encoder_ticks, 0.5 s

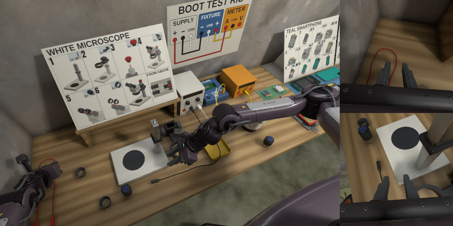R joints 74 33 -93 108 -42 -13 -99, 444 81 73, 18 61 -77, 95 -30 -2, 30. L joints 92 80 -120 86 -14 -7 -80, 603 529 67, 74 7 -67, 10 -100 0, 24. Torso joints 704. Base. Camera 129 204 762, 60 -24 -77, -38 -92 -1
2886,2421,989,3277,1575,1897,923,30,3091,2959,680,3023,1884,1966,1134,24,704,0,0,2048

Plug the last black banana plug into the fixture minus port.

2868,2381,972,3258,1621,1964,798,32,3091,2959,680,3023,1884,1966,1134,24,704,0,0,2048
